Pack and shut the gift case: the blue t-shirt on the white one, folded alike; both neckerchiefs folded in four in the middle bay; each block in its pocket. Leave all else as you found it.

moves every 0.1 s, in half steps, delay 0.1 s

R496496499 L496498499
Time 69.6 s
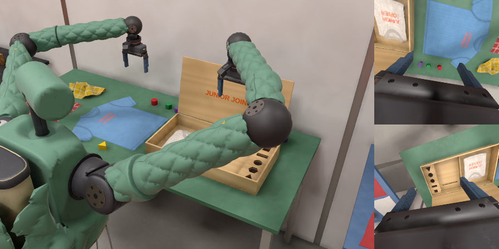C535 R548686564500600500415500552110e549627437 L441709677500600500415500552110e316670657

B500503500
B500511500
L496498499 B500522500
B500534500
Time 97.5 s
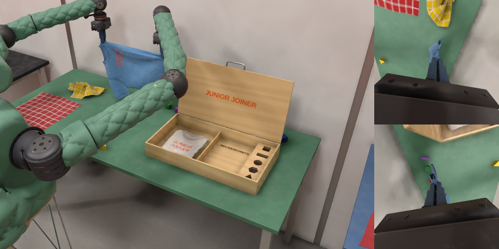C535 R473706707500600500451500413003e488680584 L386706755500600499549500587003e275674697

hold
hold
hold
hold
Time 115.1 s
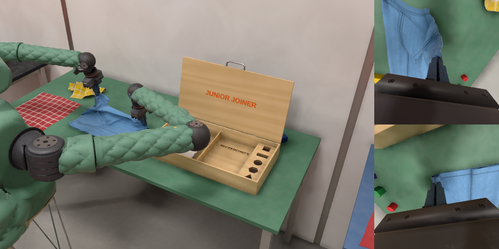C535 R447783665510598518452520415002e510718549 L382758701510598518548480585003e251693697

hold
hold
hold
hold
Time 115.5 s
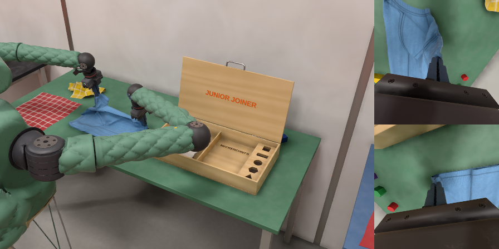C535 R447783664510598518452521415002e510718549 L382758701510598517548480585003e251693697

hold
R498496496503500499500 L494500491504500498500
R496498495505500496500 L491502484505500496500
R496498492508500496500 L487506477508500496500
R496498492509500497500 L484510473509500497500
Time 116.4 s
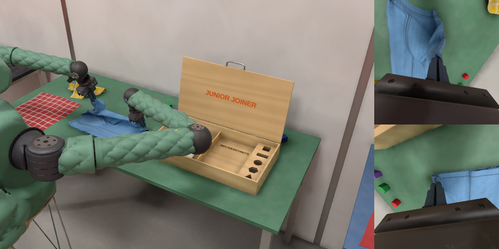C535 R446783662516595529454533417002e512719545 L377764692516595528546468583003e244697695

R496504492509500494500 L483528472509500494500
R496504492509500497500 L484530473508500496500
R496504492509500497500 L486530474508500496500
R497504493508500496500 L488530475508500496500
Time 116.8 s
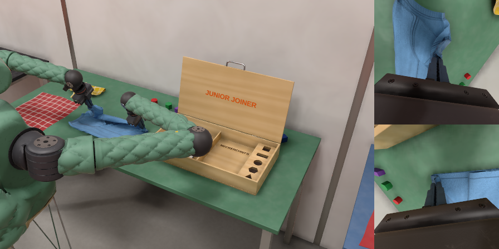C535 R445785661519592535455540420002e512721543 L373771686520592535545460580003e241700695

R497506493508500496500e499502502 L488534478508500496500
R497506493508500496500 L489534481508500496500
R496508492508500496500 L491534482508500496500
R496508492508500496500 L492536483507500497500
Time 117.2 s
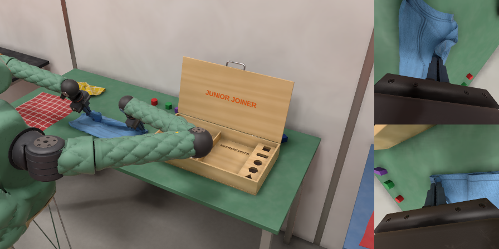C535 R444787660522589540457546422002e512721542 L371780682523589539543455578003e240705695

R497508493507500497500 L493534486507500497500
R497506493505500496500 L493530488507500497500
R498504496504500498500 L497520493e511512502
R498504496504500498500 L499514494504500498500e511508502
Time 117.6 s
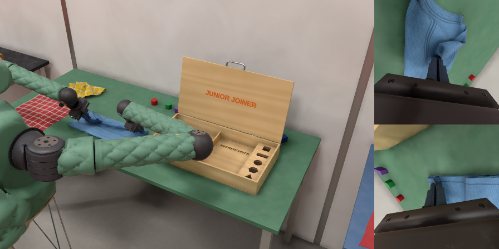C535 R444788659524587543458549424002e513723541 L370785681524587542542451576003e240709695

hold
hold
hold
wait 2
R498504496
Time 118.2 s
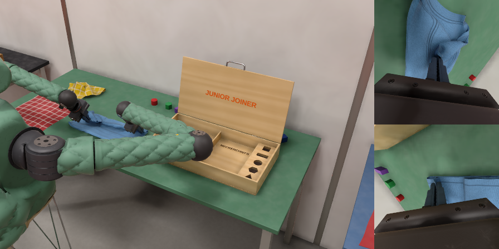C535 R444789659524587544458550424002e513723541 L370786680525587543542450576003e241709695

R496512492
hold
hold
R499496497
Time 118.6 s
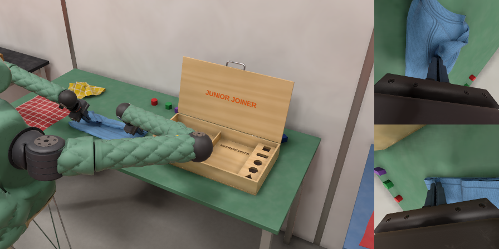C535 R443791658524587544458550424002e512724541 L370786680525587543542450576003e241709695

hold
R499498497500500500516
hold
hold
hold
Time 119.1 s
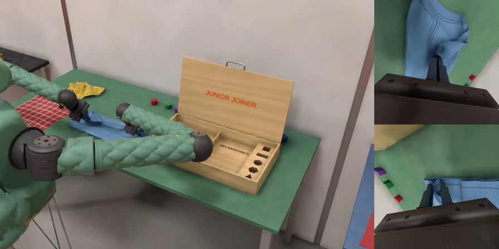C535 R443791658524587544458550424018e513724541 L370786680525587543542450576003e241709695

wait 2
R495496489 L500488500499500502500
R488494478 L501476503495500504500
R484488473500502500500 L504462508492500504500
R484484473501504503500 L507452512489500505500
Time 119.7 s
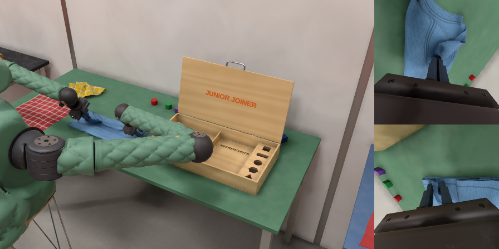C535 R441789654525587544457550425018e513724539 L371781682522589539543455578003e240707695

R485476476501508506500 L512446518488500507500
R487470480502512508500 L514446522487500508500
R488464485502514508500 L517446528488500507500e517468504
R487462487500514507500 L518448531488500507500e521468504
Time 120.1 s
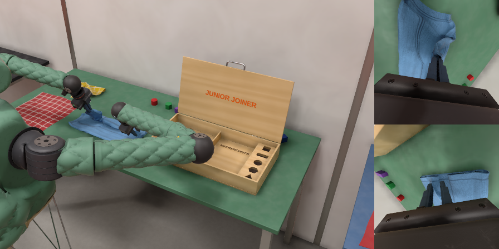C535 R438784650523587543449548429018e513724538 L374771687518593532545463581003e242700695

R487462491500514507500 L520452535488500507500
R486462493502514508500 L523458537487500508500
R489480495503518509500 L520478532488500507500
R491484499505522511500 L517488525489500505500
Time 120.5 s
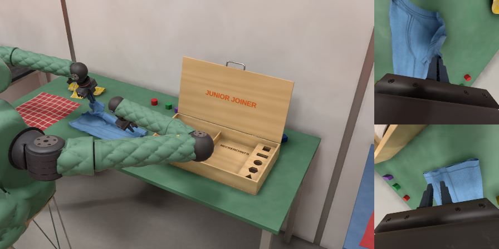C535 R435778649523588541436545437018e513722539 L379763695513597522547475584003e247695696

R493490503505524511500 L511496517489500505500
R492494502507526512500 L507496512492500504500
R488494504507528512500e493516517 L507498512492500504500
R487494506507528512500e494510520 L508500510492500504500
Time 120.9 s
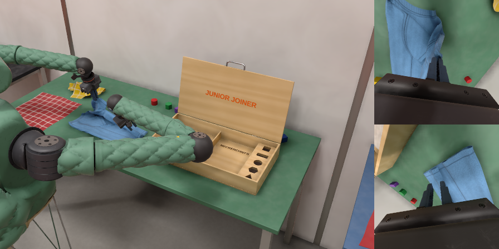C535 R434776650523589540422542453018e512725541 L380763698509598515548482586003e249696697

R486494507506528513500e491516521 L508500513491500506500
R484494509506526513500e492518519 L507500512491500506500
R483496508507526512500 L508498513492500504500
R480496508507528512500 L508500513492500504500
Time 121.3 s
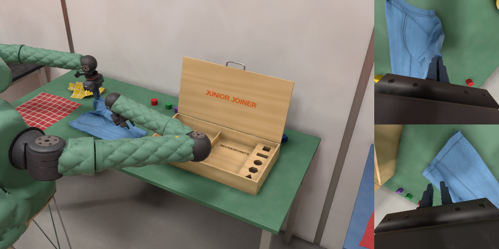C535 R430776652523589539411535472018e511728545 L382764702505599509549490587003e253696697

R478494512507528512500 L508500513492500504500
R477494513506528513500 L508502513492500504500
R475496512506528513500 L508502513491500506500e530500505
R474496514507526512500 L509502516491500506500
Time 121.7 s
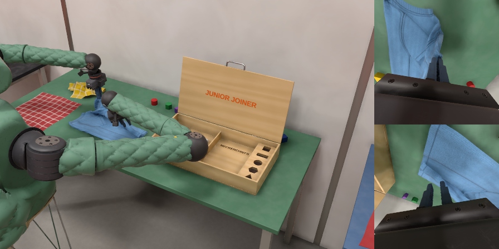C535 R425776655522590538404527493018e508732551 L384765705501600502549497587003e257696698

R473494516507526512500 L512500515492500504500
R471496515507528512500 L510502514492500504500
R471496515507528512500 L509504516492498504500
R470494516506526513500 L510504514492500504500
